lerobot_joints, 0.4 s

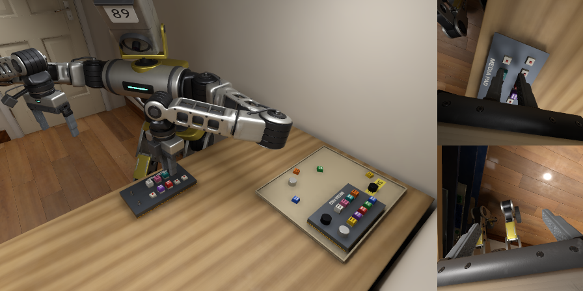R joints 102 52 -74 128 -67 105 -99, 306 -175 138, 0 0 -100, 0 -100 0, 110. L joints 88 58 -75 139 -81 100 -121, 287 187 60, 0 0 -100, 39 92 0, 24. Torso joints 264. Base. Camera 775 509 563, -76 -26 -59, -32 95 0
{"right_j1.pos": 102.0, "right_j2.pos": 51.9, "right_j3.pos": -73.6, "right_j4.pos": 128.5, "right_j5.pos": -67.3, "right_j6.pos": 104.9, "right_j7.pos": -99.3, "right_grip.pos": 100, "left_j1.pos": 88.1, "left_j2.pos": 58.0, "left_j3.pos": -75.0, "left_j4.pos": 138.7, "left_j5.pos": -80.7, "left_j6.pos": 99.5, "left_j7.pos": -121.5, "left_grip.pos": 22, "t1.pos": 264.1, "forward.pos": 0.0, "left.pos": 0.0, "turn_left.pos": 0.0}

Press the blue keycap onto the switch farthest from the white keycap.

{"right_j1.pos": 102.0, "right_j2.pos": 51.9, "right_j3.pos": -73.6, "right_j4.pos": 128.5, "right_j5.pos": -67.4, "right_j6.pos": 104.9, "right_j7.pos": -99.3, "right_grip.pos": 100, "left_j1.pos": 86.0, "left_j2.pos": 81.4, "left_j3.pos": -72.4, "left_j4.pos": 139.5, "left_j5.pos": -79.8, "left_j6.pos": 99.5, "left_j7.pos": -98.4, "left_grip.pos": 22, "t1.pos": 264.1, "forward.pos": 0.0, "left.pos": 0.0, "turn_left.pos": 0.0}
